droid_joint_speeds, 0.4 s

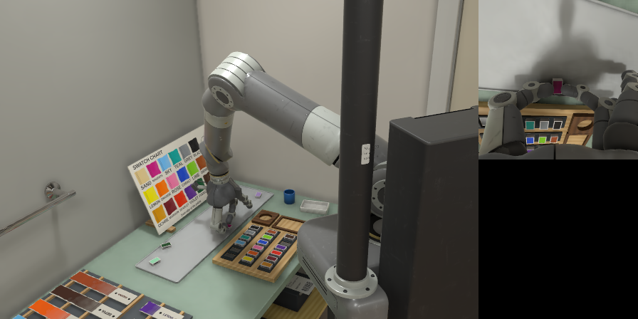R joints -46 59 -31 92 26 43 29, 623 220 17, 8 -7 -99, 75 -65 11, 11, tips 0 -20 157, 30 117 164, 0 15 160, -30 115 165. Torso joints 771. Base. Camera -659 500 843, 88 -23 -41, -28 -96 -6

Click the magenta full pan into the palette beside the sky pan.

[-0.30, -0.29, -0.16, 0.41, 0.03, -0.04, 0.09, 1.00, 0.000, 0.000, 0.000, 0.000, -0.002, 0.002, 0.000, 0.000, 0.000, 0.000, -0.004, 0.003, -0.001, 0.000, 0.000, 0.000]
